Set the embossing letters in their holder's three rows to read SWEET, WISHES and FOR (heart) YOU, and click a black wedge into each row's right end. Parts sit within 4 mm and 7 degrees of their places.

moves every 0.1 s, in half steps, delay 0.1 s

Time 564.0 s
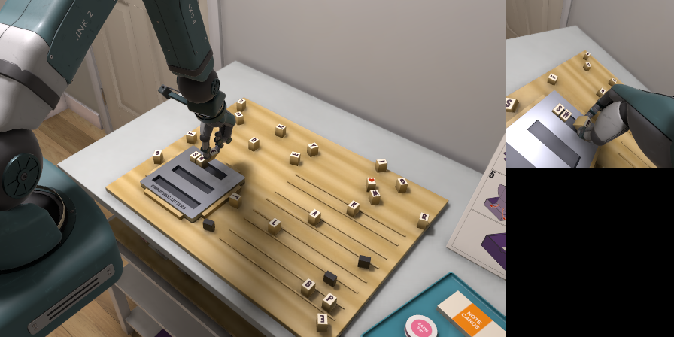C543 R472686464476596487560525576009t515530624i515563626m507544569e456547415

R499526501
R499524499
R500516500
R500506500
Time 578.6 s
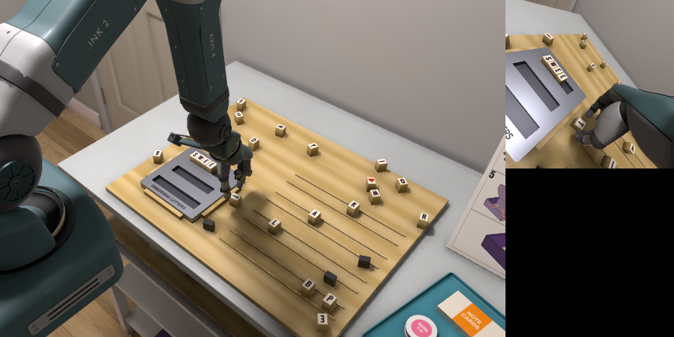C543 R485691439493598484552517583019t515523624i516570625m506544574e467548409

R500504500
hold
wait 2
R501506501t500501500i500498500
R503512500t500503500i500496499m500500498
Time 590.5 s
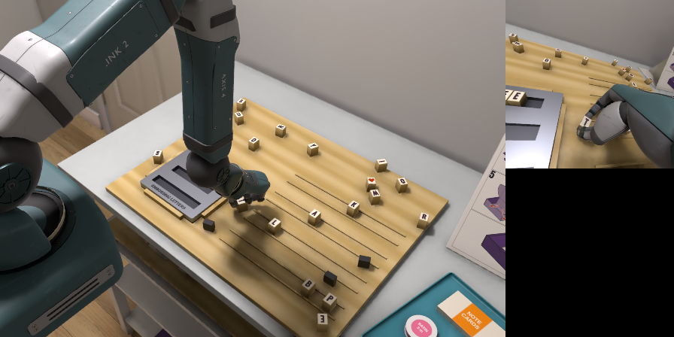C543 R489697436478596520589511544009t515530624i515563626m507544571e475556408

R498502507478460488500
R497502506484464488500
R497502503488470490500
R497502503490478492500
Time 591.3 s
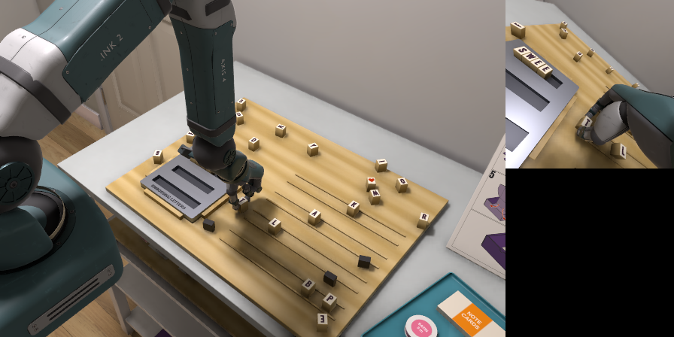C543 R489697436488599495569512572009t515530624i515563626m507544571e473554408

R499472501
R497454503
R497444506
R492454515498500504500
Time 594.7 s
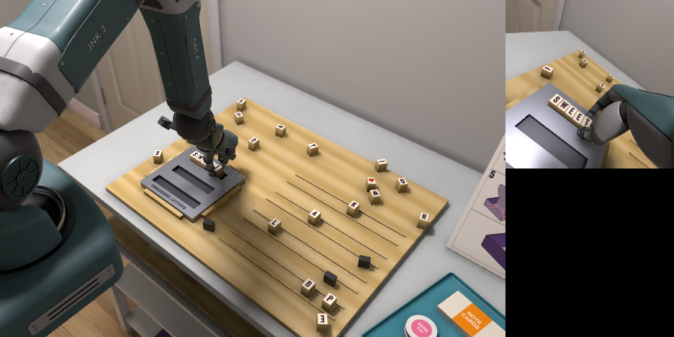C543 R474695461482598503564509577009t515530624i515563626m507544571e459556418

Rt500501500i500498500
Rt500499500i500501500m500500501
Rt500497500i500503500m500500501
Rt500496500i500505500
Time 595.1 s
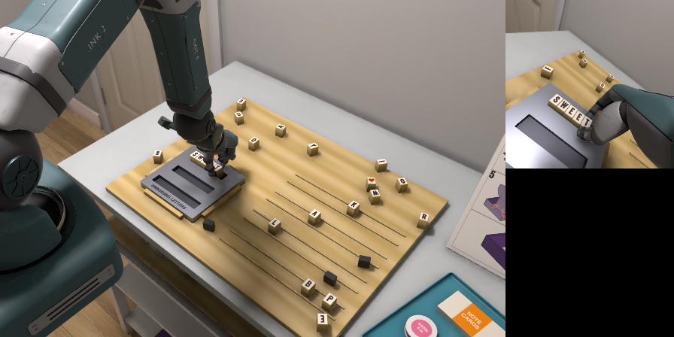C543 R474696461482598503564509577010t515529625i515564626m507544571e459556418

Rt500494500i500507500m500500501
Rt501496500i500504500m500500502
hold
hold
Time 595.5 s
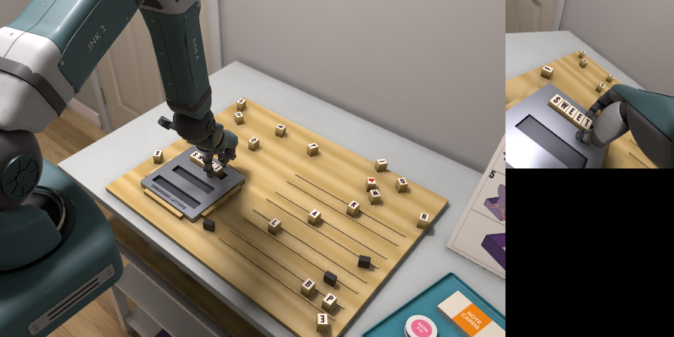C543 R474695461482598503564509577019t515523625i515570626m507544573e459556418

Ri500501499
Rm500500501
R500484500
R500464500i500500501
R504458499500502500500t500501500i500499501
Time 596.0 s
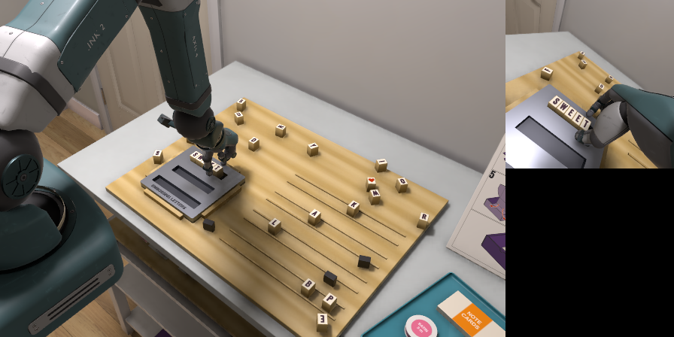C543 R474692461483598503564509577019t515523625i515571625m507544574e459553417

R513464496500504500500i500499500
R533476492500510500500
R557486486500516503500
R587494477498524504500
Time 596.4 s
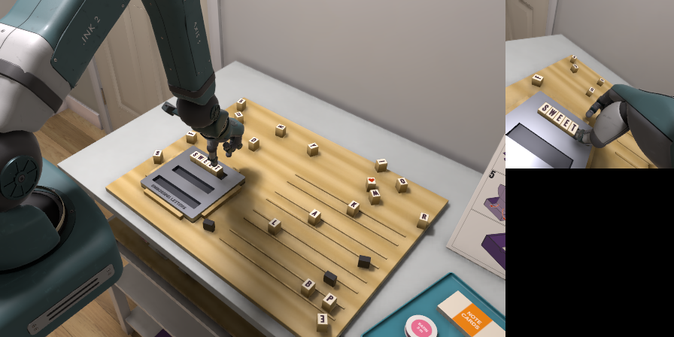C543 R481686460482598505569509572018t515524625i515570625m507544574e461548413

R616498470500532506500
R630502468501536504500
R635502464501536504500
R635500463501534504500
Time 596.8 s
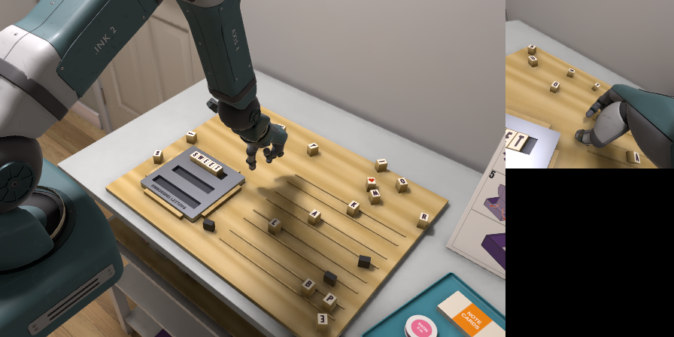C543 R507686454480597510584512553018t515524625i515570625m507544574e474550405

R635502463501532504500
R636502462503532503500
R636502462503530503500
R636500462503528503500
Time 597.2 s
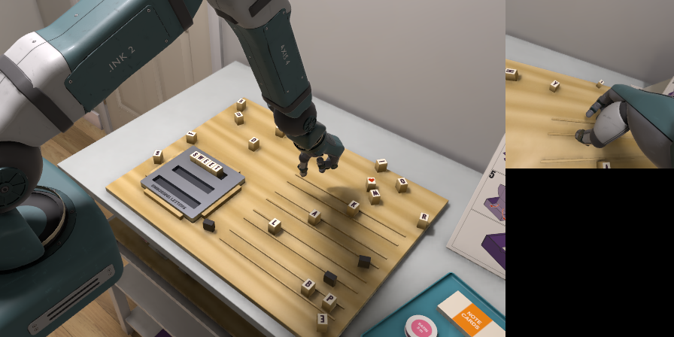C543 R535687447479596516594515532018t515524625i515570625m507544574e485557397

R633502462501528504500
R609506468503522503500
R579510477501516501500
R544512486
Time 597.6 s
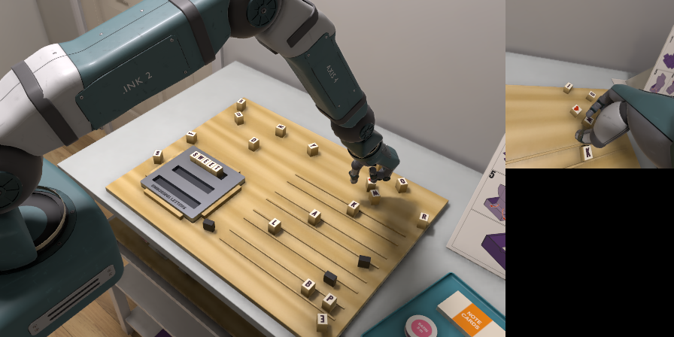C543 R558688441479595521597518516018t515524625i515570625m507544574e494566392

R517512492501504499500
R504512496
R500514497
R501512499
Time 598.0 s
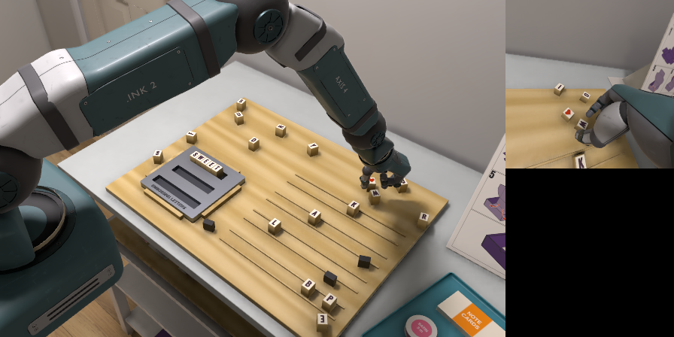C543 R561690440480595522597517514018t515524625i515570625m507544574e495569391

hold
hold
hold
hold
R503508503t500502500i500499500
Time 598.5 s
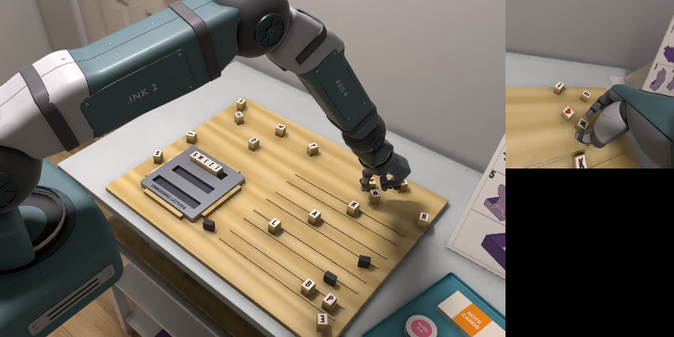C543 R561691440480595522598517514018t515524625i515570625m507544574e495570391

R506516503500502500500t500503500i500498500m500500498
R504522502m499500500
R503522500t500503500i500498500m500500498
R501516499500500500500t500499500i499500500m500500501
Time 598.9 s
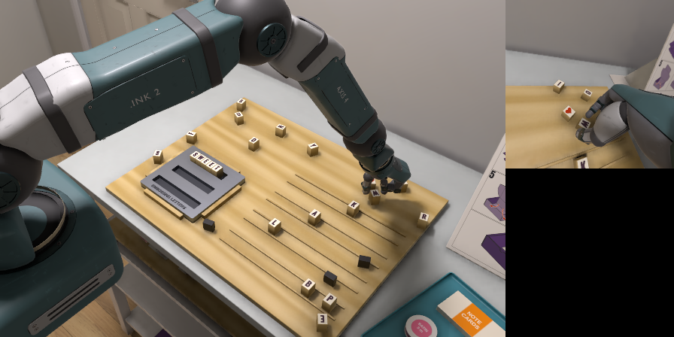C543 R562695440480595522598517513014t516527624i516568625m506544573e496574391

R500510500
R500506500i500501500
hold
hold
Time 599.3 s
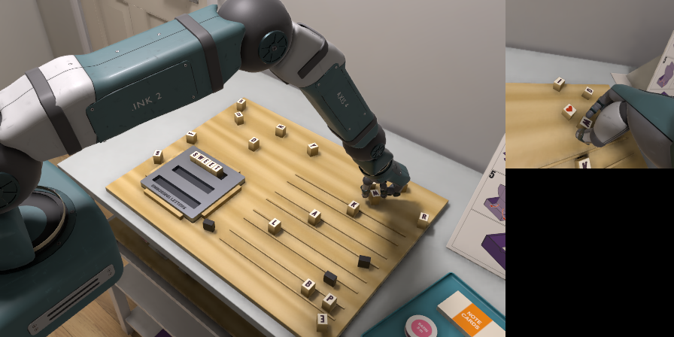C543 R562697440480595522598517513016t515526624i515569625m507544574e496575392

hold
Rt500505500i500496500
hold
Rt500505500i500496500
Rt500505500i500496500
Rt500504500i500496500
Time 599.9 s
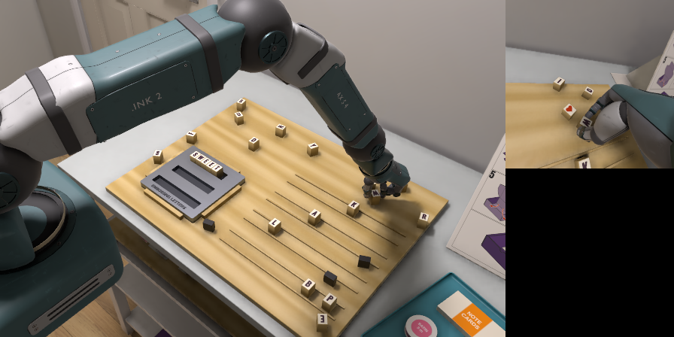C543 R562697440480595522598517513008t516531625i516564625m507544574e496575392

Rt499504500i500496500
Rt500502499i500498499
Rt500502499i500498499m500500498
R500492500
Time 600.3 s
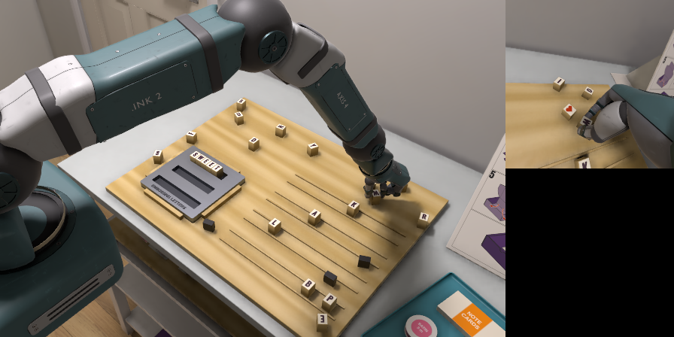C543 R562697440480595522598517513006t515532624i515563625m507544574e496575392

R500478500m500500497
R497470500
R493474501
R484482504500498500500
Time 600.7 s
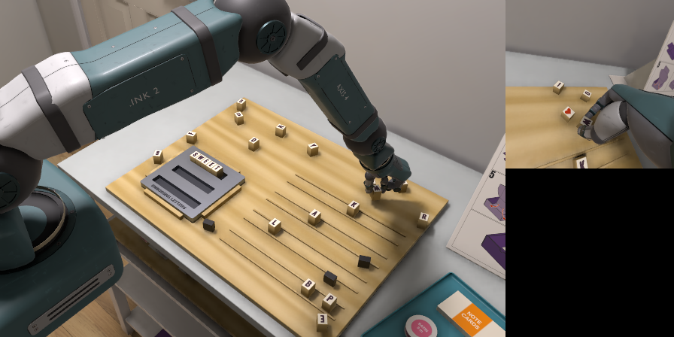C543 R561692440480595523598517514006t515532624i515563625m507544571e495571391

R470488509500496500500
R440492514500492500500
R406498521500488500500
R381500527500484500500
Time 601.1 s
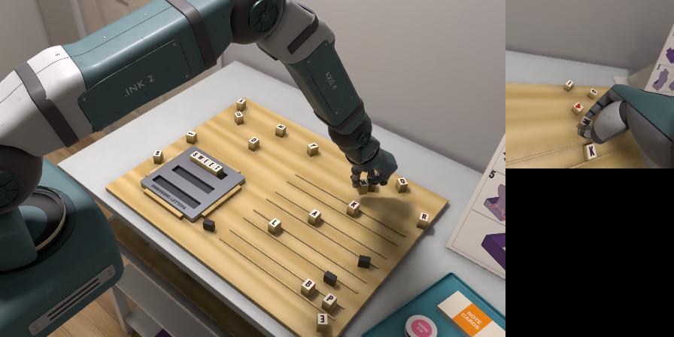C543 R548690443479595521597517519006t515532624i515563625m507544571e491564394

R376500530499482501500
R376500530499480501500
R380502529500480500500
R404504525500484500500
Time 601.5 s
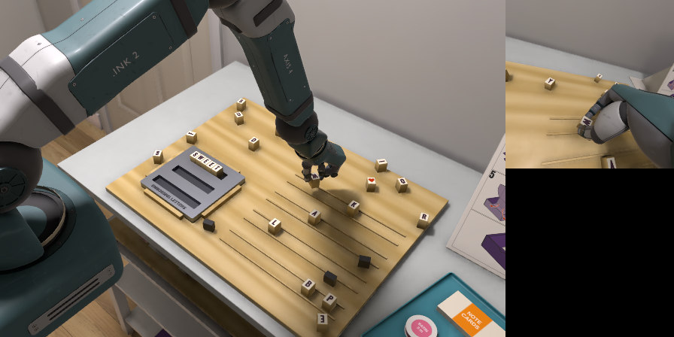C543 R522690448476595518593517533006t515532624i515563625m507544571e482556401

R443510517499490501500
R474518510
R490522504
R497522503500500500500
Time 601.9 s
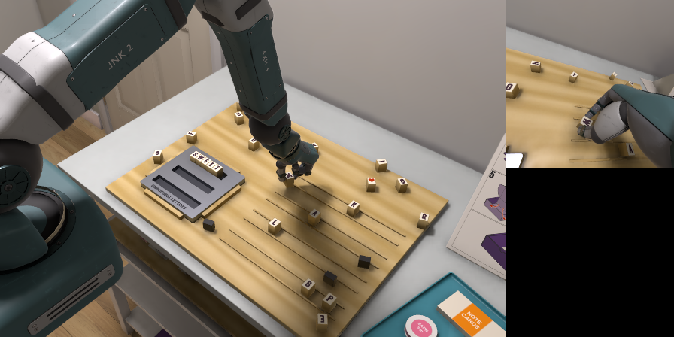C543 R515694451475595517591518537006t515532624i515563625m507544571e480558404

R499522501
R499516501499494499500
R500508503493486495500
R500504503486474494500
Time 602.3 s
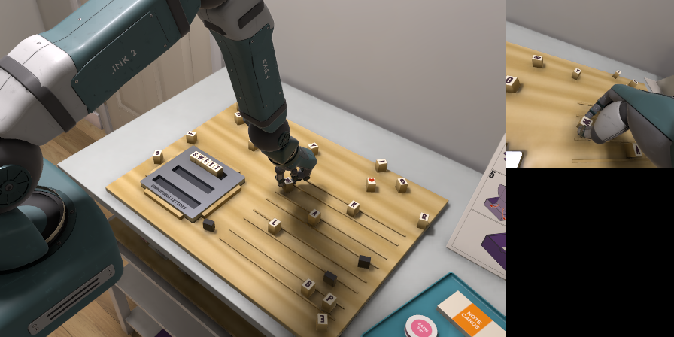C543 R514697451476596513589517541006t515532624i515563625m507544571e480561405

R498502504483462491500
R497502506481456488500
R497502506481452485500
R497502506482452484500
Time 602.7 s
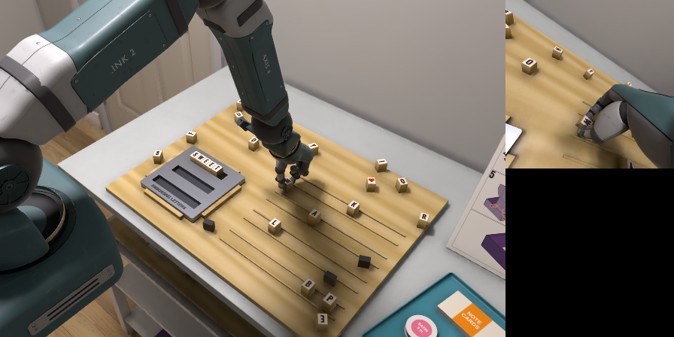C543 R514697451484598493574517565006t516532624i515563625m507544571e479561407

R494502505484452485500
R494502505484452482500
R493502504487452480500
R494502503488452478500
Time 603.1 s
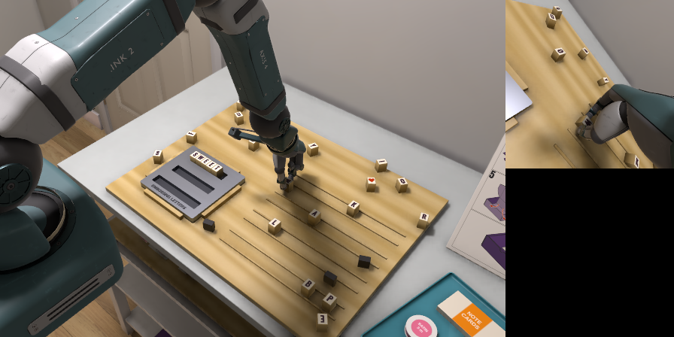C543 R514698451502598479549517586007t516532624i515563625m507544571e477561408

R493502501490452477500
R493504501491452476500
R492504500493454474500
R493504498494456470500
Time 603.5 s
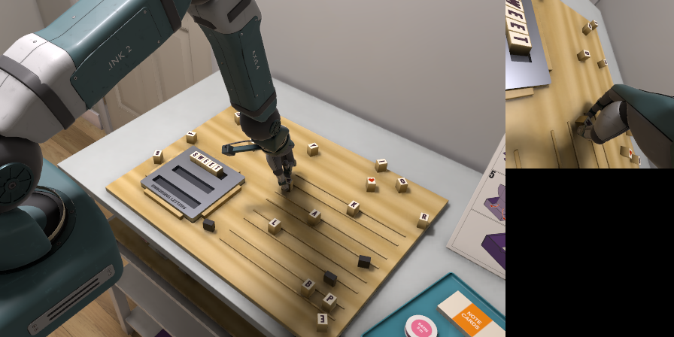C543 R513698452528593478519517597007t516532624i515563625m507544571e476561410

R492506497497456467500
R492506497499460469500
R494506497500468470500
R496504496501476475500
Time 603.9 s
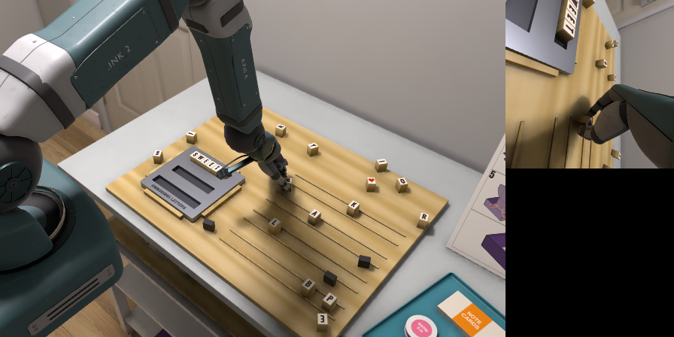C543 R513698452554583488494517598007t515532624i515563625m507544571e475563411

R497504497502484482500
R499504499502490490500
hold
hold
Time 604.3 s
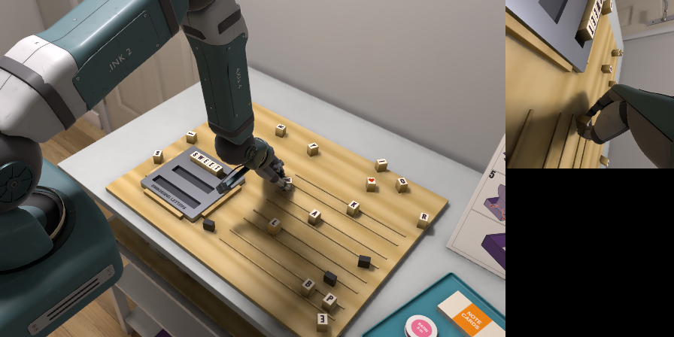C543 R513698451562578494488517598007t515532624i515563625m507544571e475564412

R500500500500500500500
hold
hold
Ri500499500
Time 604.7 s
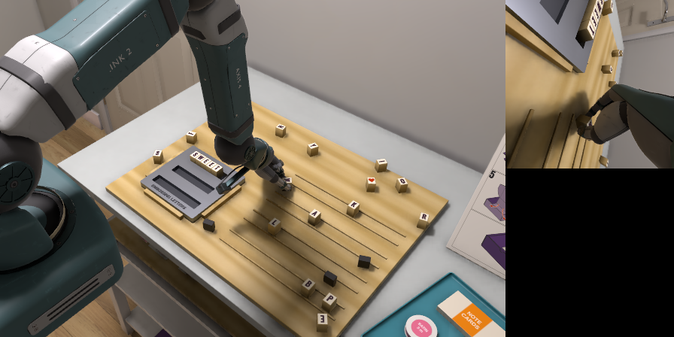C543 R513698451562578494488517598007t515532624i515563625m507544571e475564412

Rt500501500
Rt500499500i500501500
Rt500497500i500503500
Rt500495500i500506500
Rt500493500i500507500m500500501
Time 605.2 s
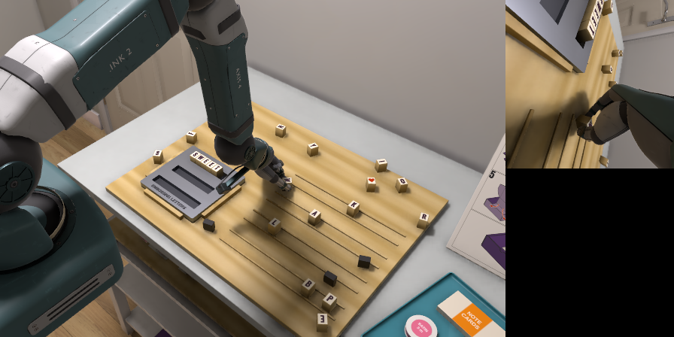C543 R513698451562578494488517598011t515529624i515566625m507544571e475564412

Ri500504500m500500502
hold
R501496499m500500502
R500478500
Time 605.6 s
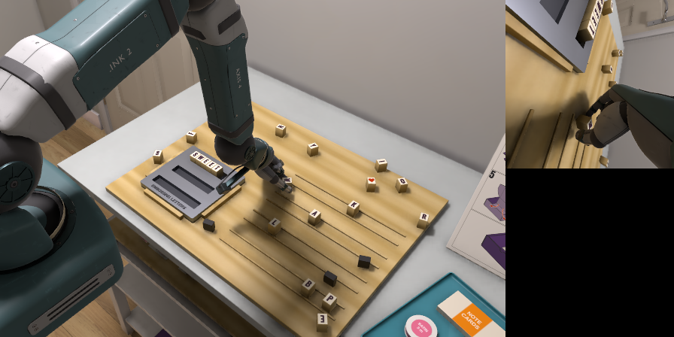C543 R513698451562578494488517598018t515524624i515570625m507544573e475564412

R500462500503504503500
R501462499509516510500
R504470499515528519500
R506482500519534523500
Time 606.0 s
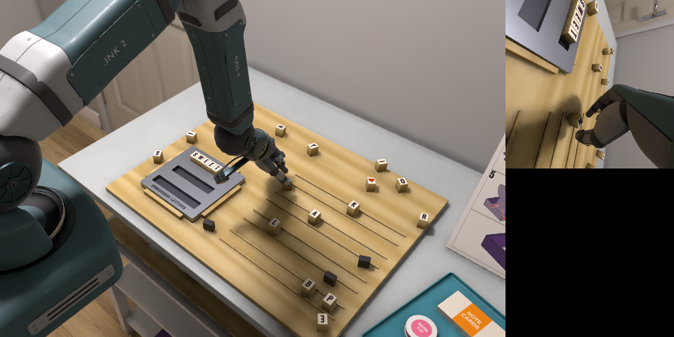C543 R513691451556583492498511599018t515524624i515570625m507544574e474557409

R504494499522538524500
R504498499528548531500
R506500497536562540500
R509500495542568543500
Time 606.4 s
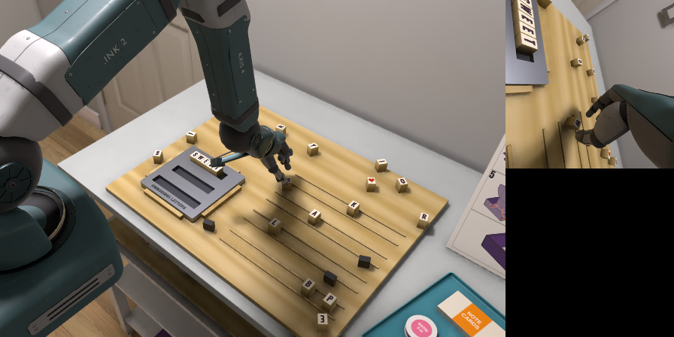C543 R513691451532595495533493594018t515524624i515570625m507544574e475556408

R507500493543568544500
R506500492543568544500
R506502492543566544500
R506504492545566543500
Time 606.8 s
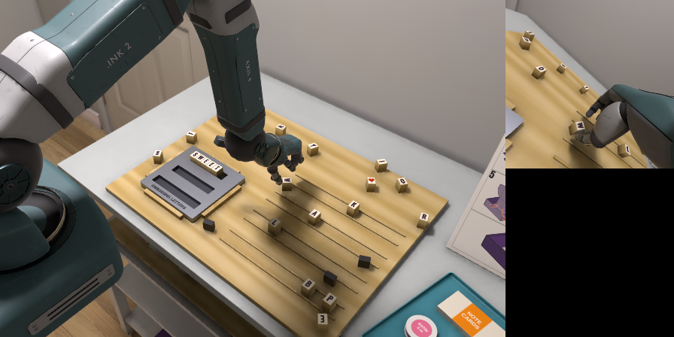C543 R513691451502598519578486561018t515524624i515570625m507544574e478558406

R505504490546566545500
R503504489546566545500
R502506490546562542500
R500506492535548533500
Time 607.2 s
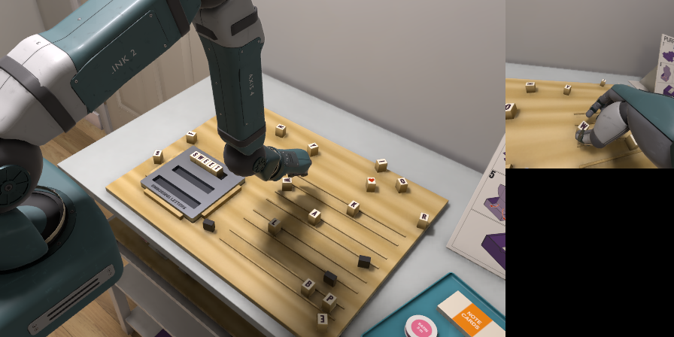C543 R513691450490584553599503515018t515524624i515570625m507544574e481561405

R500504494523532522500
R503502497512516510500
R501502499
hold
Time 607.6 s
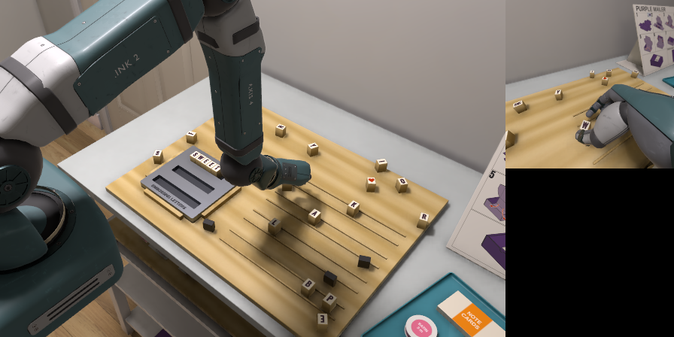C543 R513692450490576564599512501018t515524624i515570625m507544574e482563405

hold
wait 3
R503506500508506500500
R506514503514510501500
R504520502511506501500
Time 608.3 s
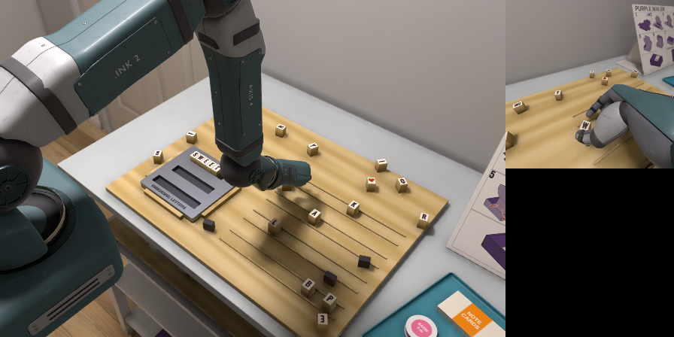C543 R514693450492574567599512499018t515524624i515570625m507544574e482566406

R500522500
R500516500
R501510499500500500500
R501504499
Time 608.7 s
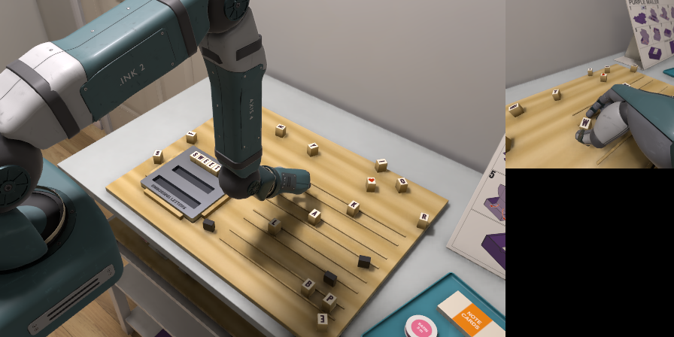C543 R514696450493572569599512498018t515524624i515570625m507544574e483570406

hold
R500500500
hold
Rt500506500i500496500
hold
Ri500496500
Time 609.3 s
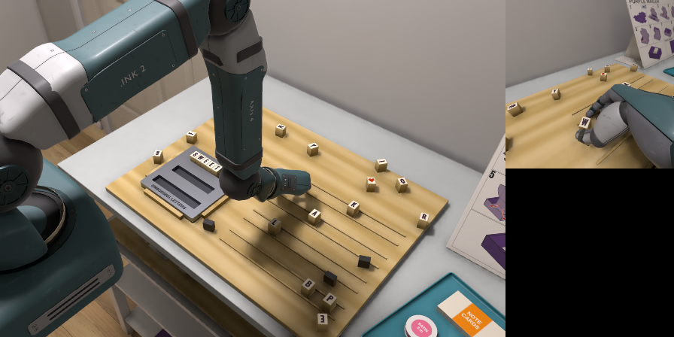C543 R514697450493572569599512498013t515528625i515567625m507544574e483570406

Rt500505500i500496500
Rt500504500i500496500
Rt500502500i500498500
Rt500502499i500498499
Rm500500498
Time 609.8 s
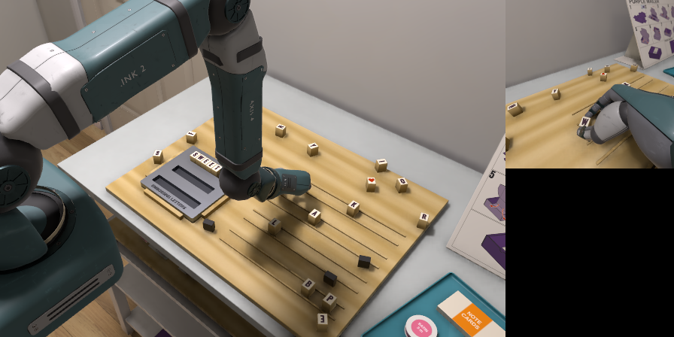C543 R514697450493572569599512498009t515530625i515565626m507544574e483570406

Rt500504499i500496499
R501502501492494500500m500500497
R503502503482488501500
R501500504473480500500
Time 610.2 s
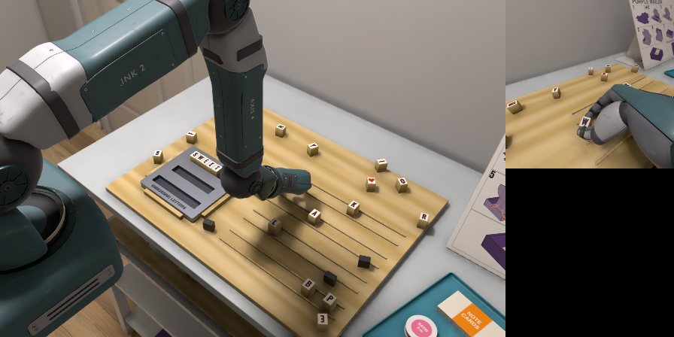C543 R514697450490576564599512501009t515530625i515564625m507544571e483568406

R503498506468474497500
R503500506465468497500
R501500507466466496500
R502500509468464494500
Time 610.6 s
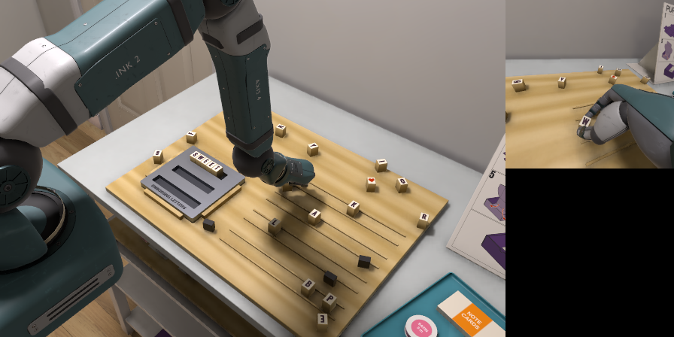C543 R514697451481590540597512520009t515530625i515564625m507544571e481563405

R501500507471462492500
R501500507476464492500
R500502506480470493500
R498502504486478494500
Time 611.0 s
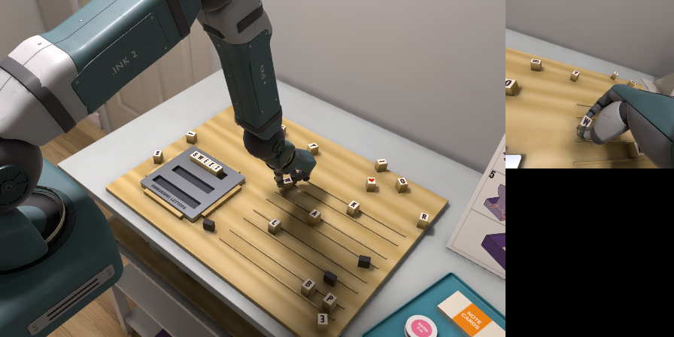C543 R514697451479596517590512542009t515530625i515564625m507544571e480561406

R500502503492486497500
R500502503496492498500
R499498501
R500484500
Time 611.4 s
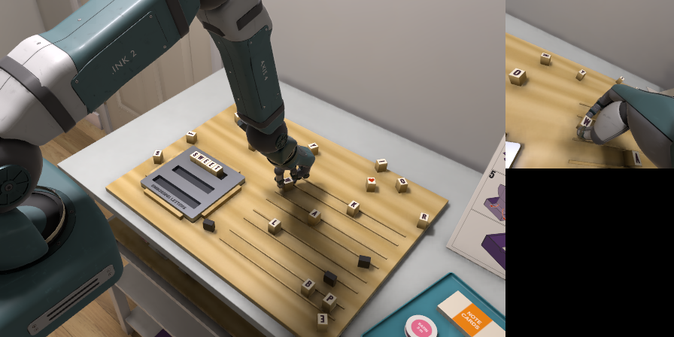C543 R514697451480597511587512548009t515530625i515564625m507544571e480561406

R500468500
R496452501
R490444501
R477456505500498503500
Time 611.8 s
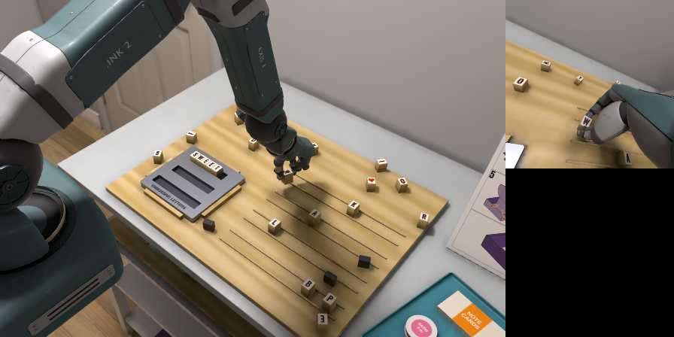C543 R513688451480597512587512548009t515530625i515564625m507544571e477553404

R460472510500496503500
R428486517498490504500
R396494522498486507500
R376496527497484508500
